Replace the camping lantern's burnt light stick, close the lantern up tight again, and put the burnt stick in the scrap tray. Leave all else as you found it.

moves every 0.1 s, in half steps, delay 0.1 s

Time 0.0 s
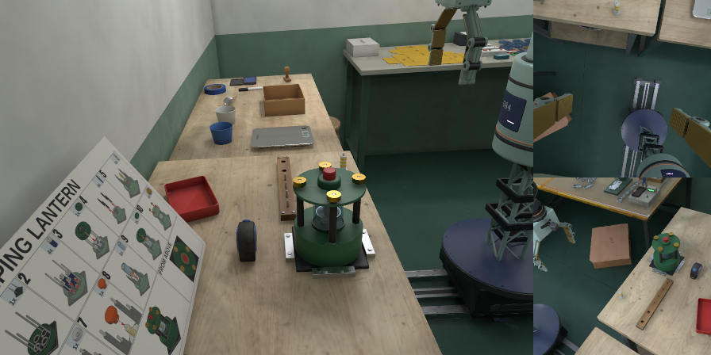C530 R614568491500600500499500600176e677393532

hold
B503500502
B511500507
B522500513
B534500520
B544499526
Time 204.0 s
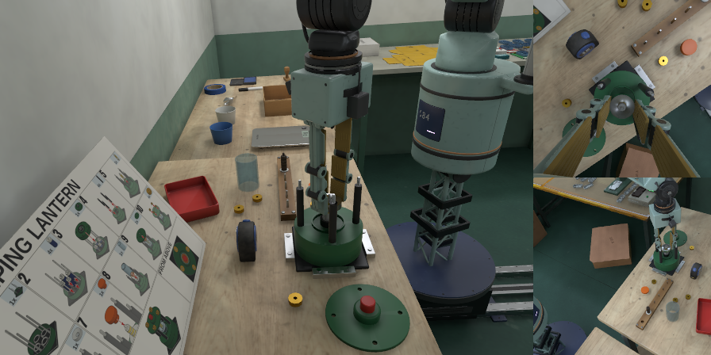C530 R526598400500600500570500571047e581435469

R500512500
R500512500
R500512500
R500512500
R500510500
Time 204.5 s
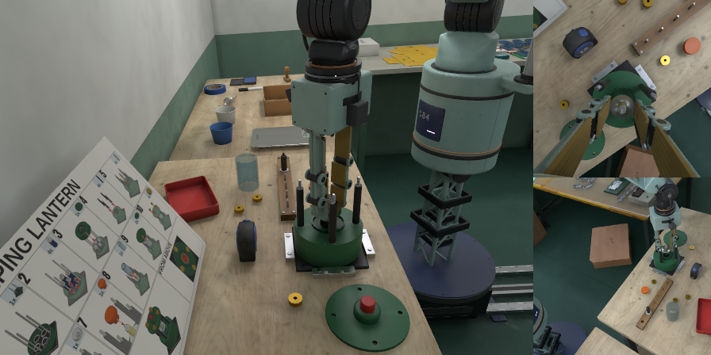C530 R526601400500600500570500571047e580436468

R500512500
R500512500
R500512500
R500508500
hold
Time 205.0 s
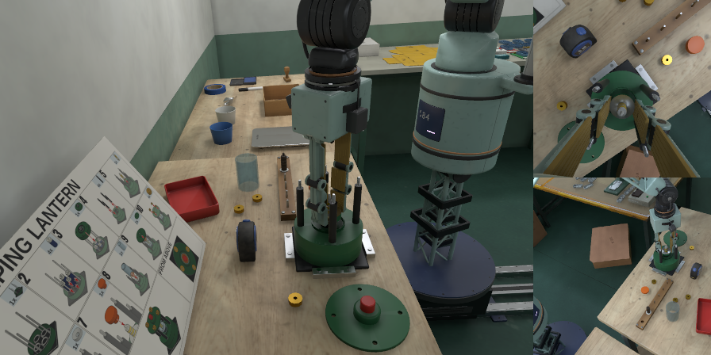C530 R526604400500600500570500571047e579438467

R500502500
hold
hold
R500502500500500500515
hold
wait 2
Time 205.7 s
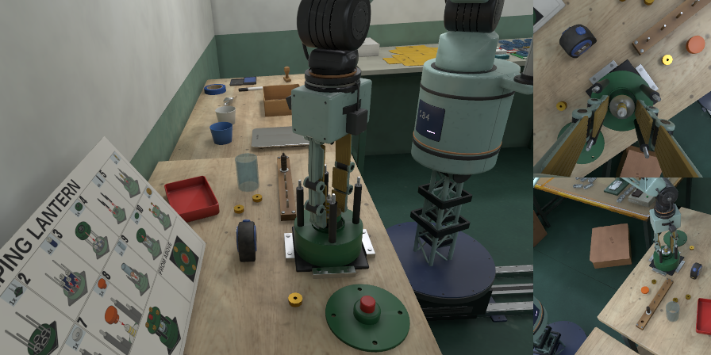C530 R526604400500600500570500571062e579438467

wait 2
R500490500
R500470500
R500442500
R500414500
R499400502
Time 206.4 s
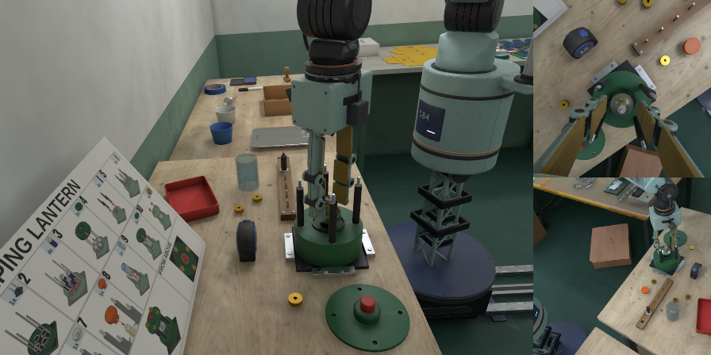C530 R526596400500600500570500571062e582432471

R500400504
R500418522
R500442554
R499468585501500498494
R500490606
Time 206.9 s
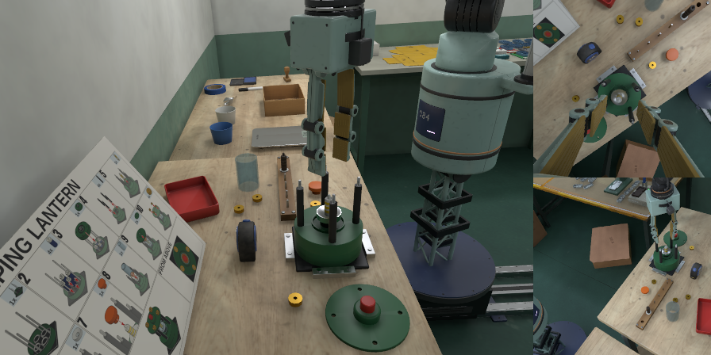C530 R526575407499600500570501572062e588419483

R501502613
R500510614
R499520612
R501530608
R500548601
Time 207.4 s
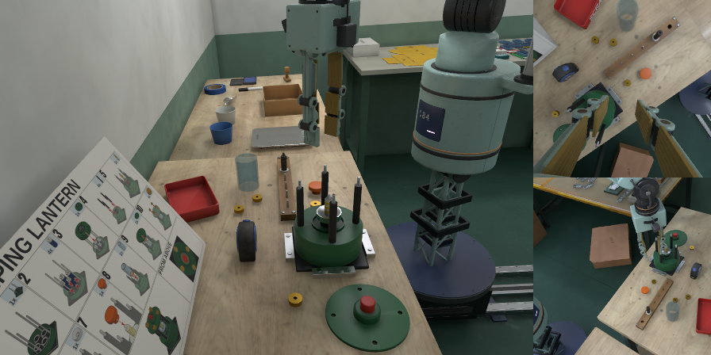C530 R526577436500600498570501571056e587411498

R501564590
R500586570
R500600547
R502606523
R500606509
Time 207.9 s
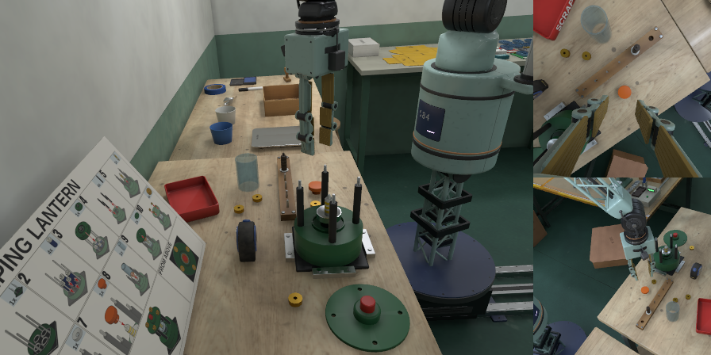C530 R526597454501600499570500571056e576418497

R499590502
R500568500
R500538500
R500516500
hold
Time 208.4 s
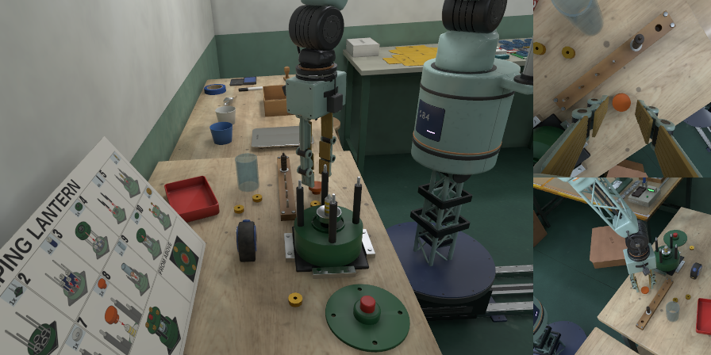C530 R526615455501600500570500572056e569427491

hold
hold
R500514500
R500528500
R498534499
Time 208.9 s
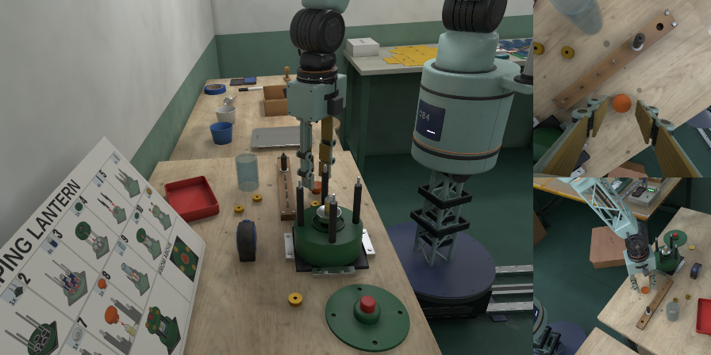C530 R526617455500600500570500571056e568427490

R498524499
R500512500
hold
hold
R500500500500500500477
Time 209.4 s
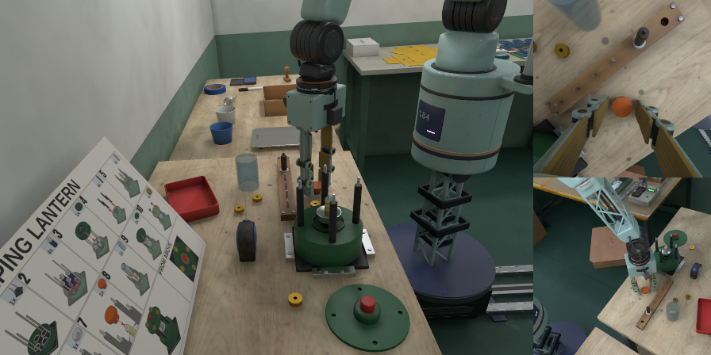C530 R526621455500600500570500571056e566431488

hold
hold
hold
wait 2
R500500500500500500493
hold
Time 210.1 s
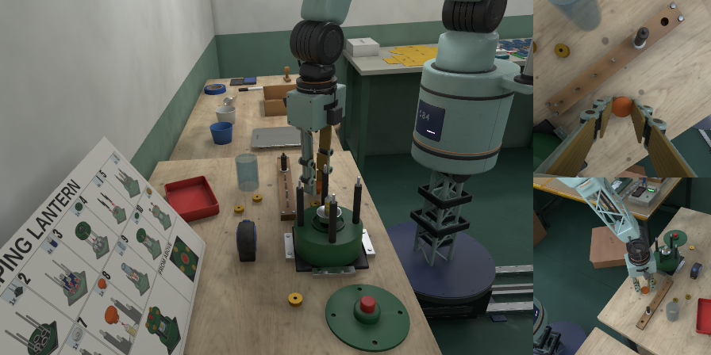C530 R526622454500600500570500571038e566431488

hold
hold
R500500500500500500504
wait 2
R500482500
R499458502
R501428503
R500410500
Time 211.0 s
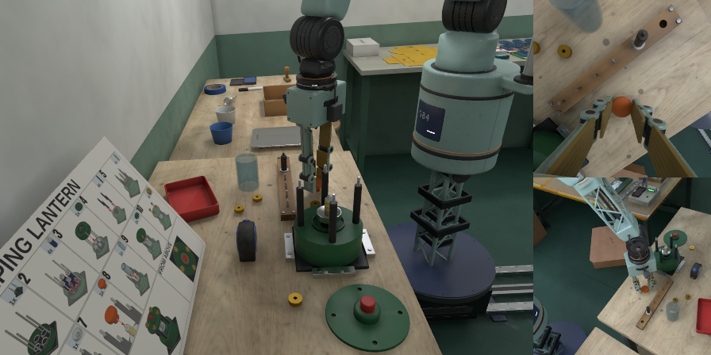C530 R526616455500600500570500571038e570426492

R501396498
R500392496
R499392484
R499398470
R500410446
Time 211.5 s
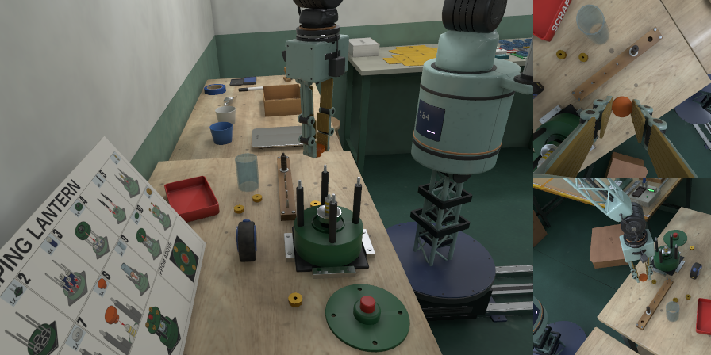C530 R526589453500600499570501571038e583411501

R500426426
R501444406
R499460396
R499476392
R499486387497500501500
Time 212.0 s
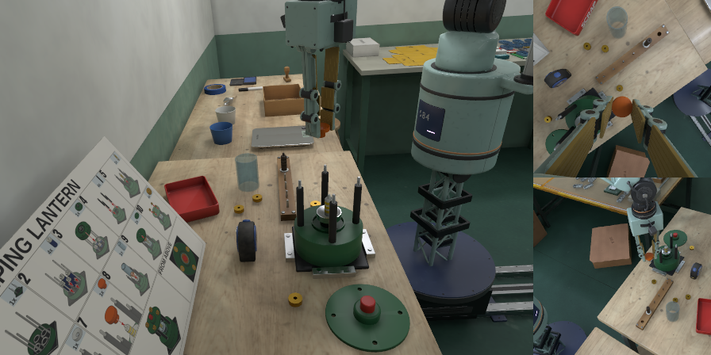C530 R526574435500600501570499571038e588411496

R501496388
R501502388
R500518399
R499534414
R500556446
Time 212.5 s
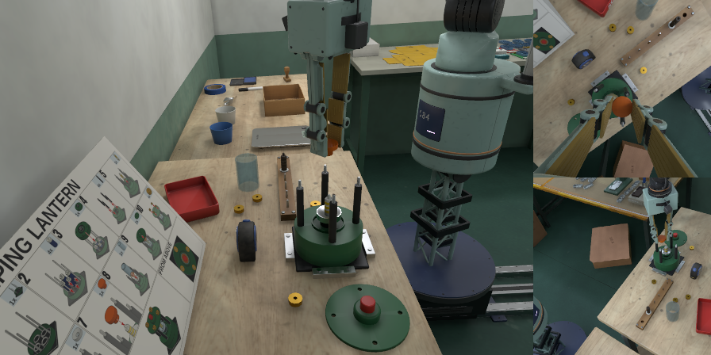C530 R526572407500600502570498571038e588421481

R500566478
R500560496
R500544500
R500524500
hold
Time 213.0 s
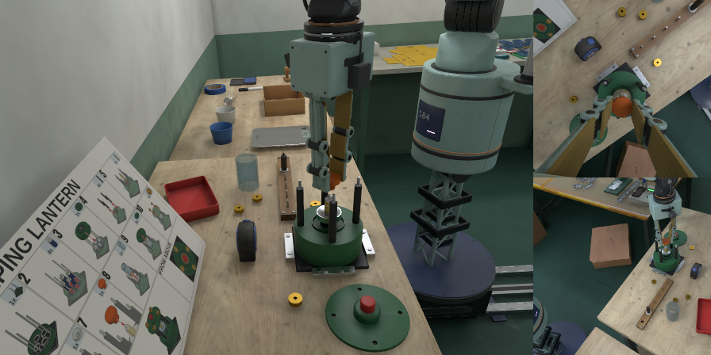C530 R526587400500600500570500571038e584429473

hold
hold
R500502500
R501506498
R501510498
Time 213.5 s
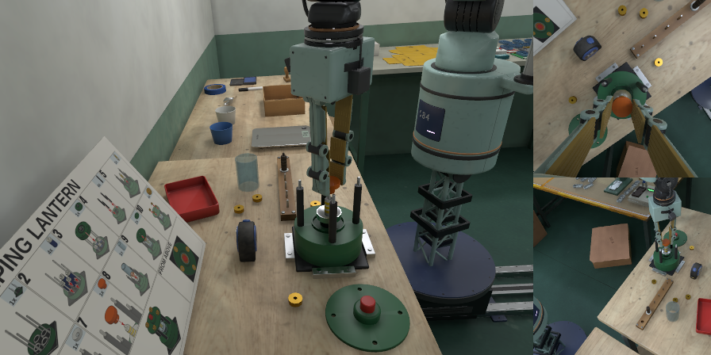C530 R526587400500600500570500571038e584430473

R500510500
R502510501
R500510500
R500512500
R500510500
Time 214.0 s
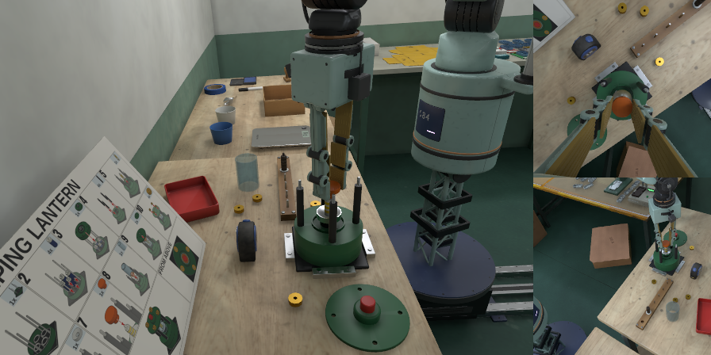C530 R526590400500600500570500571038e583431472

R500506500
hold
hold
R500500500
hold
R500500500500500500518
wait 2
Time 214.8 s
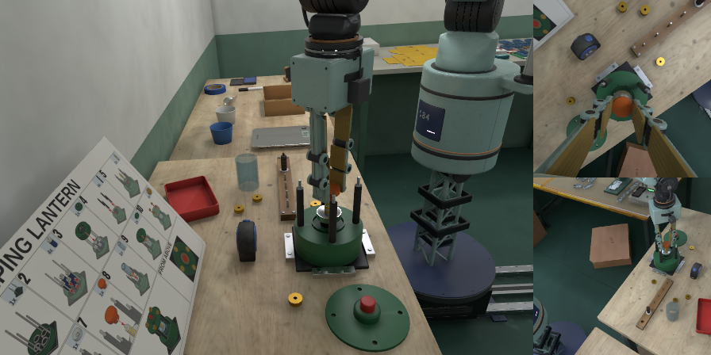C530 R526591400500600500570500571039e583431471

hold
hold
hold
R500490500
R500472500
R499450502
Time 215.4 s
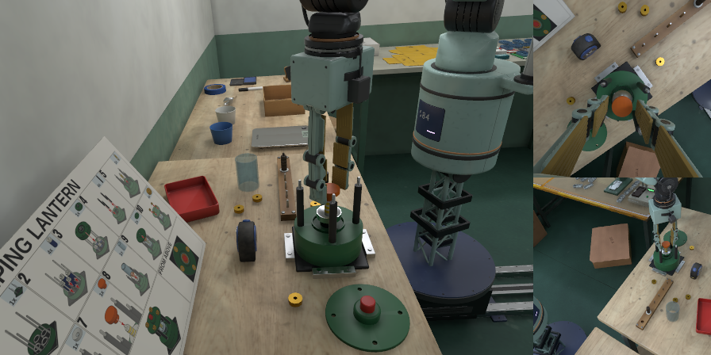C530 R526590400500600500570500571056e583431472

R498430504
R487430520
R469446547
R452472572501500498518
R442490587
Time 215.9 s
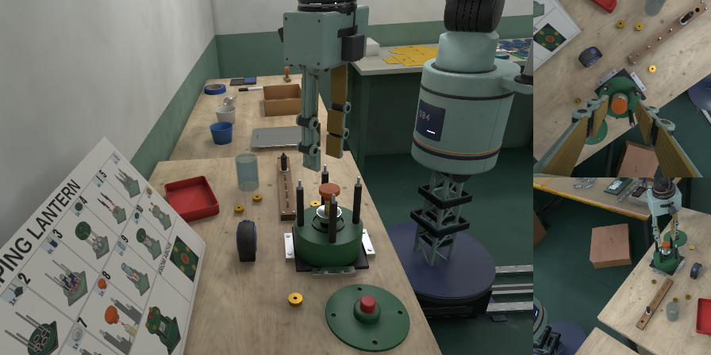C530 R522575406499600500570501571056e586423479

R439498592
R437500593
R438500594
R439500592
R439502592
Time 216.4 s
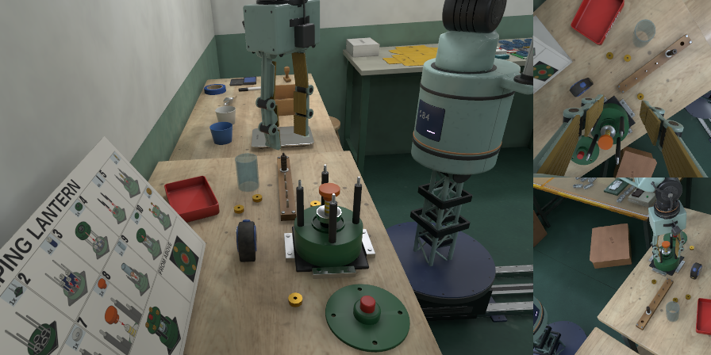C530 R506574430501600499570500571074e577419492

R439506592
R438514590
R439522588
R443538585
R448554579
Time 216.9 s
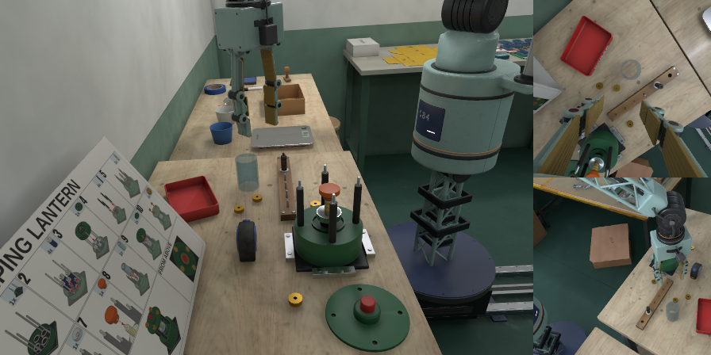C530 R491578453501600499570500571074e568419504

R457572566
R469584547
R484582528
R493564510
R499538502
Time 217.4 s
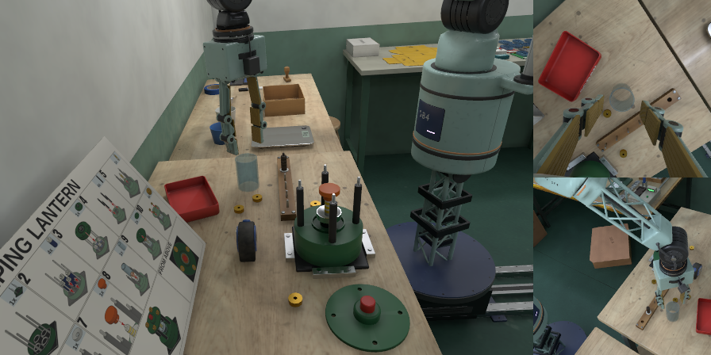C530 R482598466501600500570499571074e554430508

hold
hold
hold
hold
R498514499
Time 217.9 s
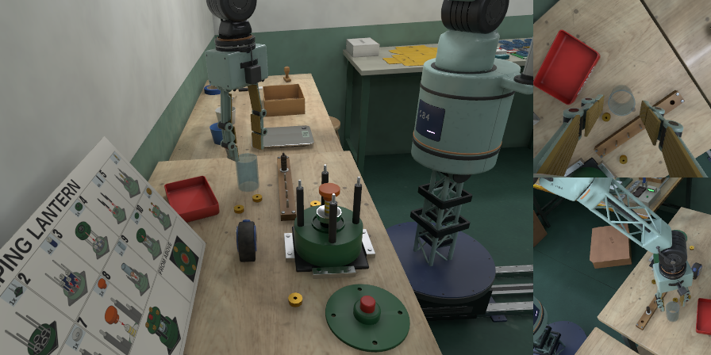C530 R482599466500600500570500571074e554430507

R497526501
R497536501
R499532502
R500526500
R500522500
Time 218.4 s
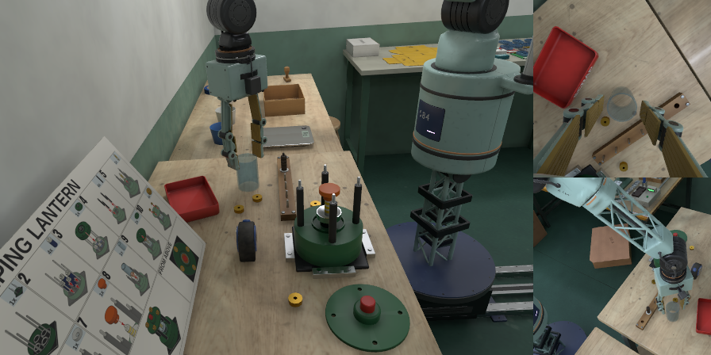C530 R482607466500600500570500571074e550435505

hold
R500504500
hold
R500500500500500500480
hold
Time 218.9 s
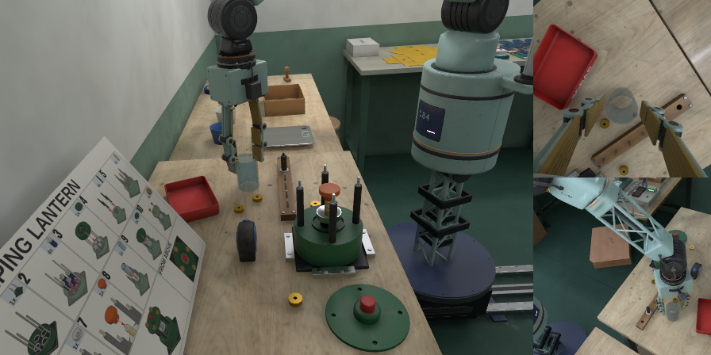C530 R482608466500600500570500571074e550435505

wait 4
R500500500500500500495
hold
hold
R500482500
R500460500
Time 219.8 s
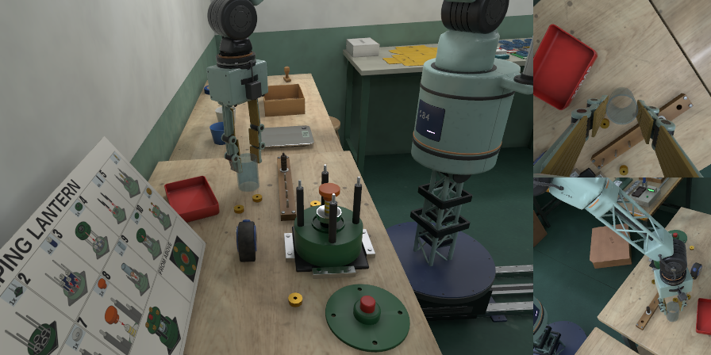C530 R482608466500600500570500571057e550435505

R502430501
R500412500
R500396500
R502392496
R508394488
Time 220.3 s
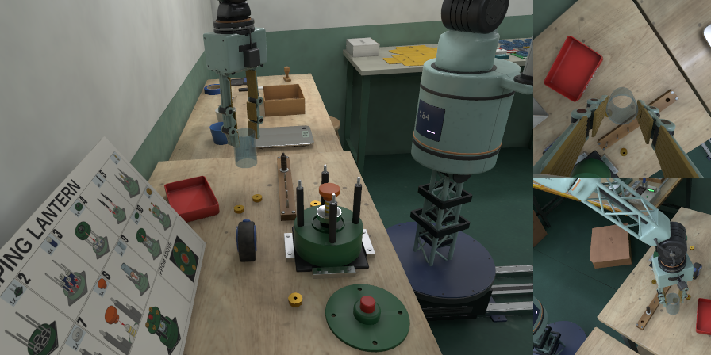C530 R482588467500600500570501571057e558426509

R516398477
R528410458
R537424440
R547444425501502498500
R554458416
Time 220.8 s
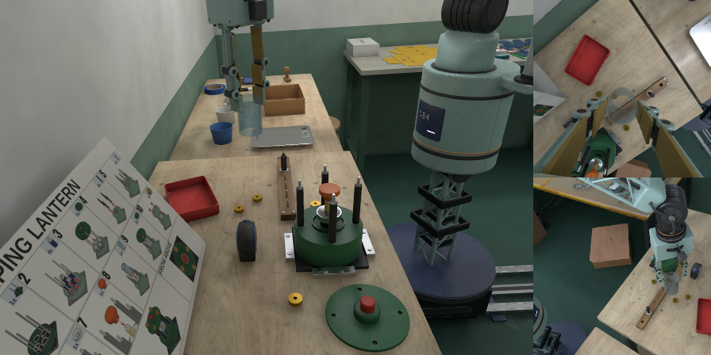C530 R490563455500600500570500571057e572414509

R557472410
R559482411
R559494411
R560498409
R561500408
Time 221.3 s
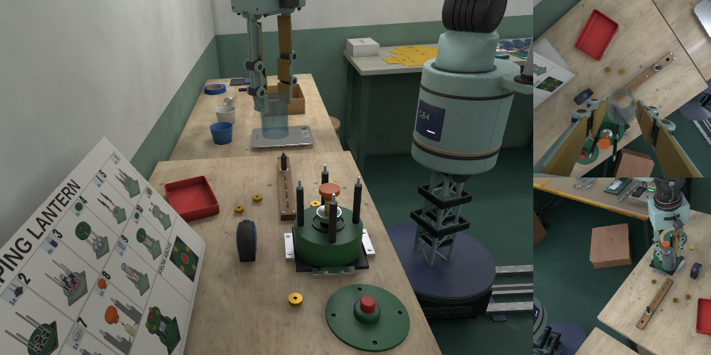C530 R503559434500600501571499571057e580413501

R561500408
R560500409
R559500411
R558506413
R553516419
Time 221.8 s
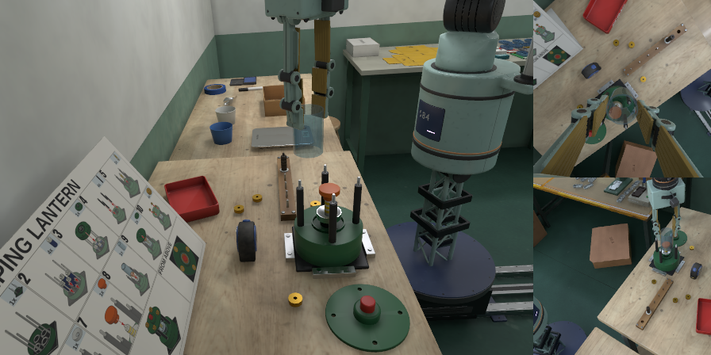C530 R520559409500600501571499571057e588417486

R537536440
R522550466
R508552488
R501538498
R499520502
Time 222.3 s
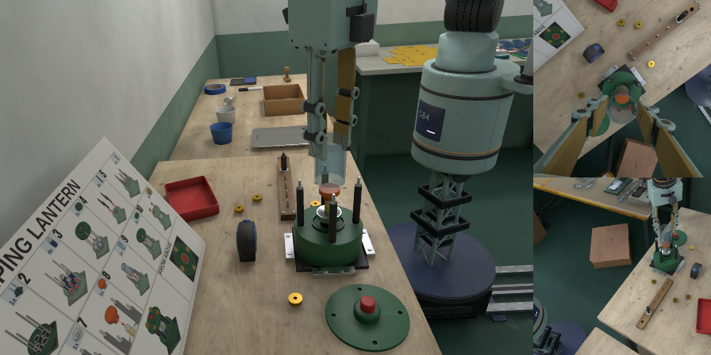C530 R526570400500600501571499571057e588422478

hold
R500500500
hold
R500502500
R500512500
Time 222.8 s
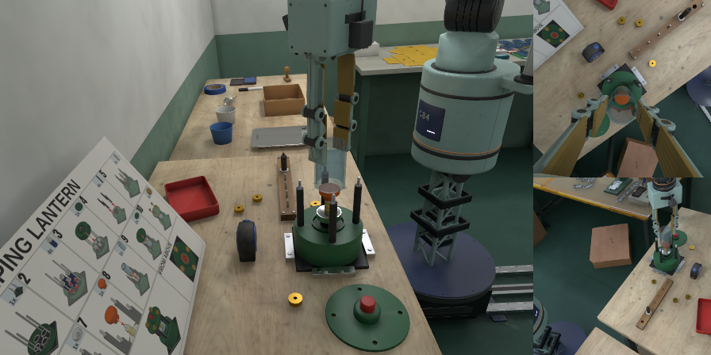C530 R526570400500600500571500571057e588423478

R499524502
R499532502
R500536500
R500536500499500502500
R502536501
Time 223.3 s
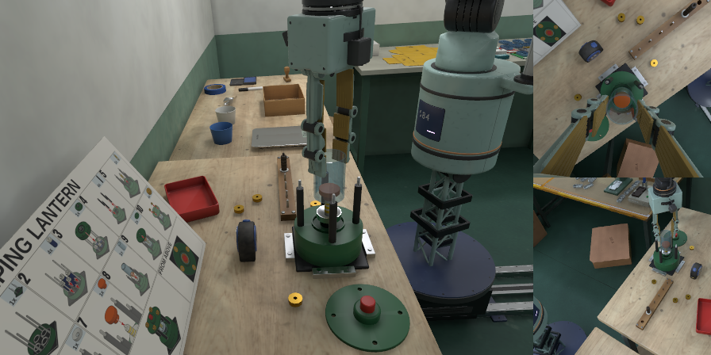C530 R526578400500600500571500571057e586426476

R502532501
R500526500
R500516500
R500506500
hold
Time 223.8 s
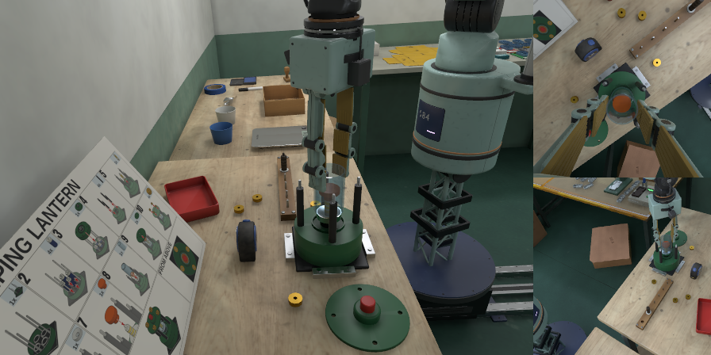C530 R526584401500600500571500571057e585428474

hold
R500502500
R500506500
R500510500
R500510500
R500510500
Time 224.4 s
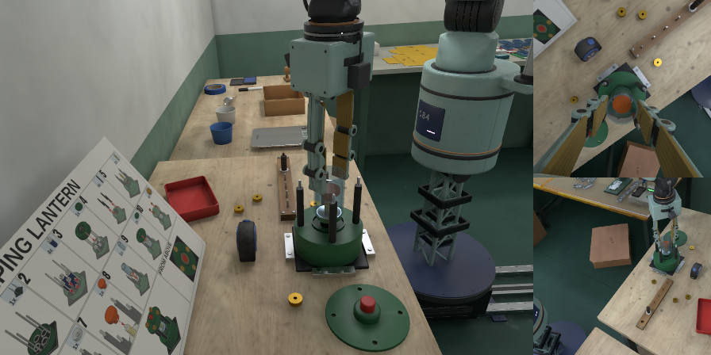C530 R526586401500600500571500571057e584429473

R500510500
R500510500
R500510500
R500510500
R500512500
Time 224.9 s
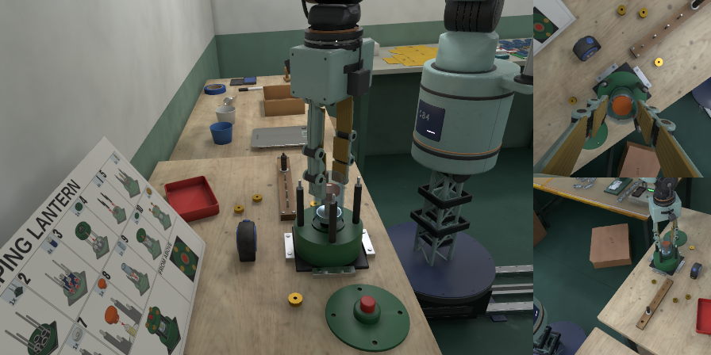C530 R526588400500600500571500571057e584430473

R500510500
R500512500
R500510500
R500512500
R500510500
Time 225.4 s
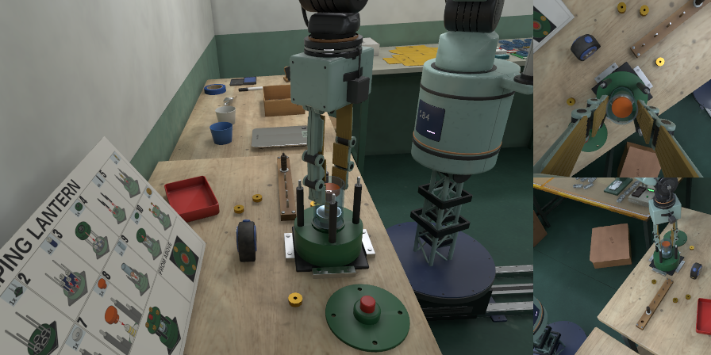C530 R526591400500600500571500571057e583431472

R500510500
R500506500
hold
R500500500
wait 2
R500500500500500500517
hold
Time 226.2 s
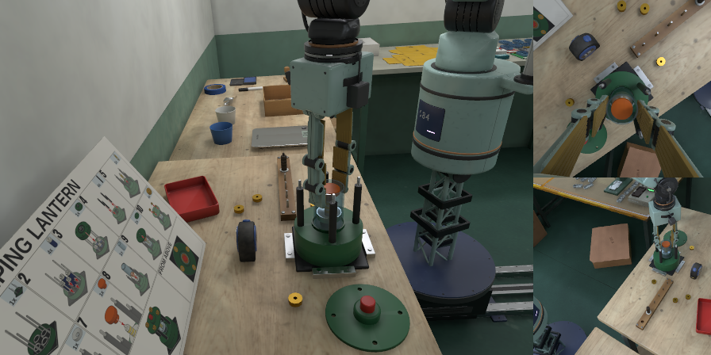C530 R526593401500600500571500571057e582432471

hold
hold
hold
hold
R500490500
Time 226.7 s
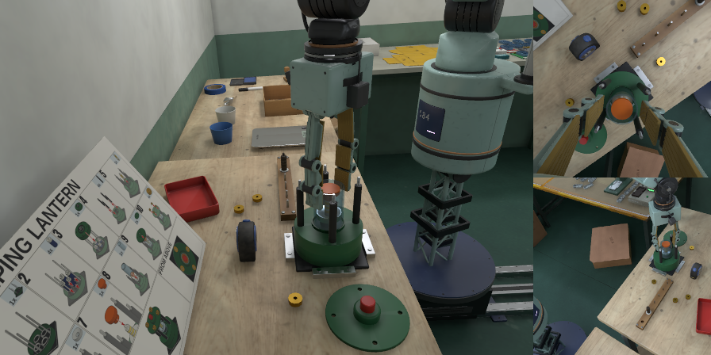C530 R526593401500600500571500571074e582432471

R500472500
R500444500
R501422498
R504422479
R512442450
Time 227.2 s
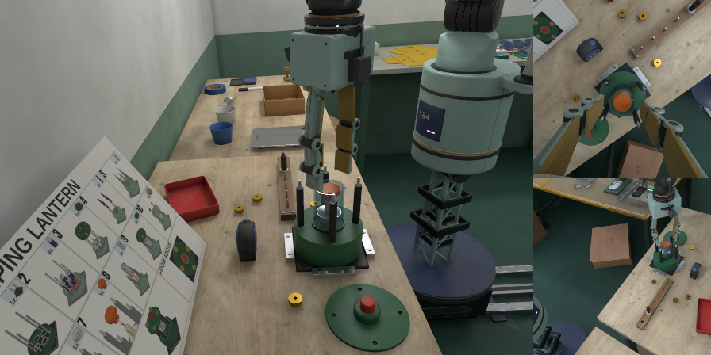C530 R526580400499600499571501571074e585427475

R518472417503500499484
R523494397
R525510389
R526524388
R523542393
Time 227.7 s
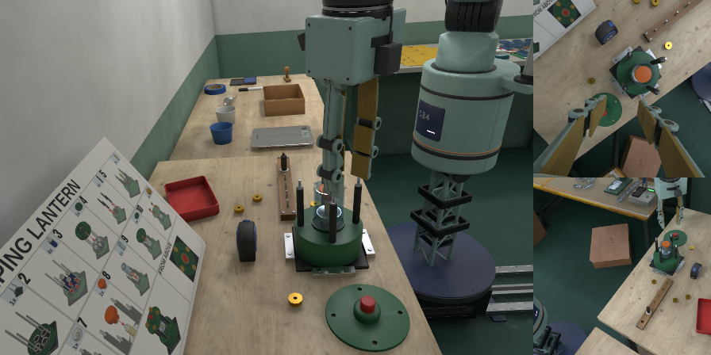C530 R532576375500600502571499571058e589437461

R521560401
R520580418496500500500
R515598440
R507608463
R503612481
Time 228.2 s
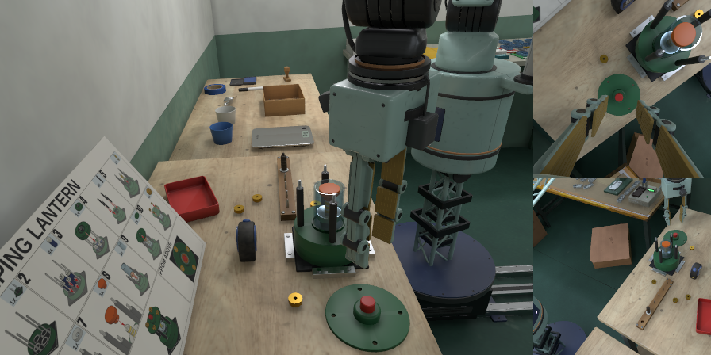C530 R536596357500600502571498570058e588457446

R501598494
R500572500
R499542502
R499520502
hold
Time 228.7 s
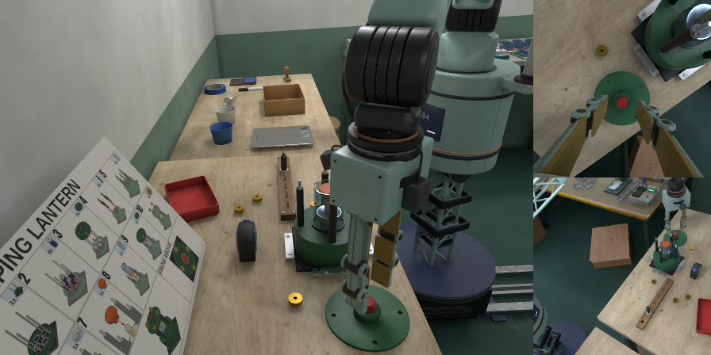C530 R536612356500600501571499571058e586464442

hold
hold
R500514500
R501530498
R501542498500498500500
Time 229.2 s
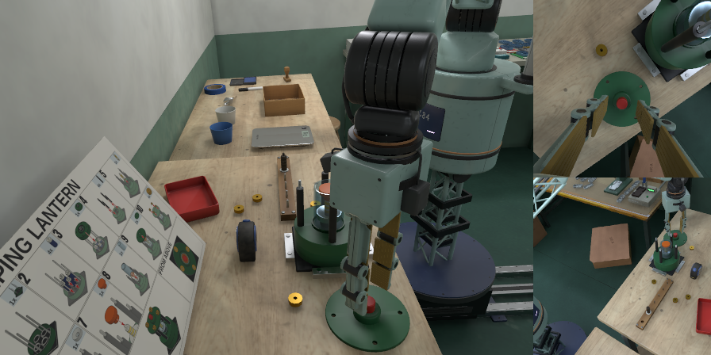C530 R536615356500600500571500571058e586465441

R500540500
R500532500
R500524500
R500514500
hold
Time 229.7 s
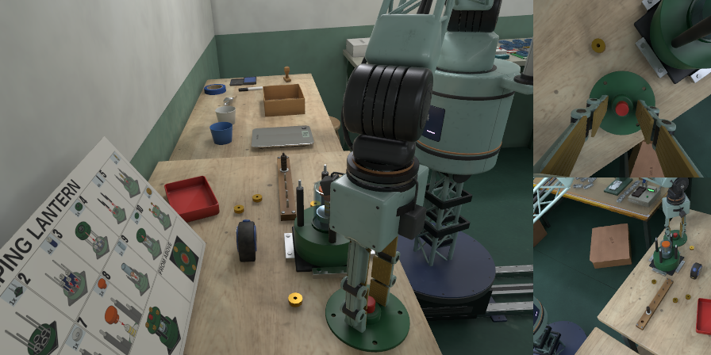C530 R536622356500600500570500571058e585470439

hold
R500500500500500500460
R500500500500500500460
R500500500500500500460
hold
R500500500500500500460
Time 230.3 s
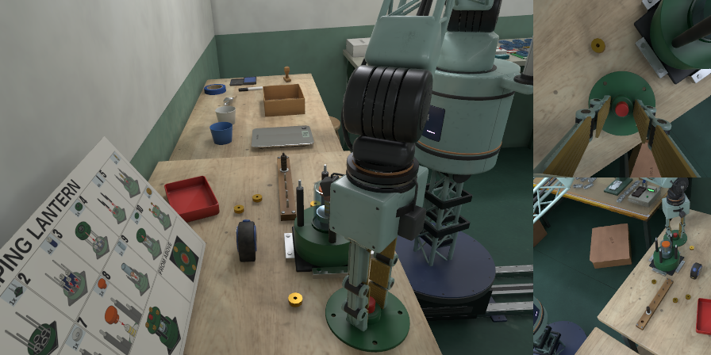C530 R536622356500600500570500571042e585470439

R500500500500500500490
R500500500500500500490
R500500500500500500490
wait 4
R500482500
R500462500
R500430500
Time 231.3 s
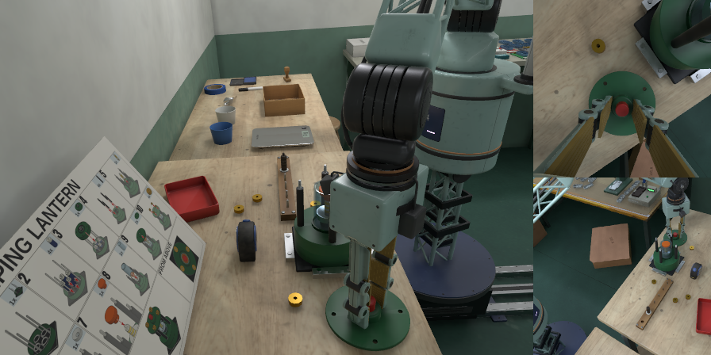C530 R536620356500600500570500571041e585469440

R500412500
R500396500
R499392502
R498394508
R496394516
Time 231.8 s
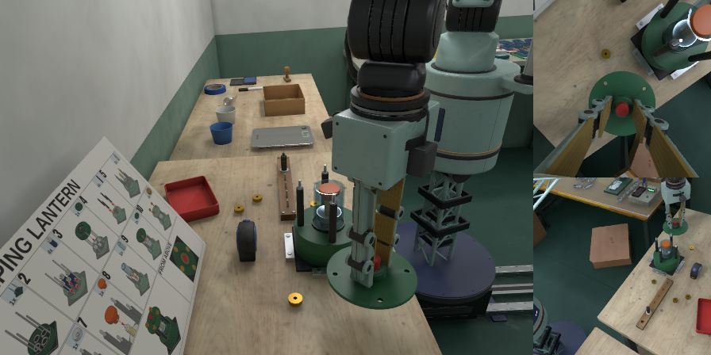C530 R536594357500600500570501571041e589454447

R492402534
R487410552
R483428572
R483444586
R478466596503502499500
